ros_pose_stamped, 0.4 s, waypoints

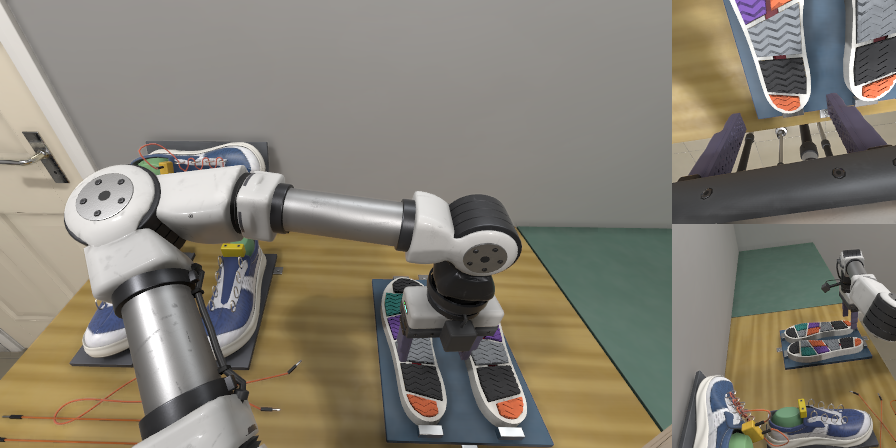R 402 -259 947, 0 0 -100, -37 -93 0, 80. Base. Camera 249 -35 1368, 72 -32 -62, -40 -91 0
pose: {position: {x: 0.4022, y: -0.2594, z: 0.9472}, orientation: {x: 0.982, y: -0.190, z: -0.002, w: 0.001}}
gripper: {position: 0.0802}
base: {forward: 0.0000, left: 0.0000, turn_left: 0.000}

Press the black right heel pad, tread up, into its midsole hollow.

finished: true
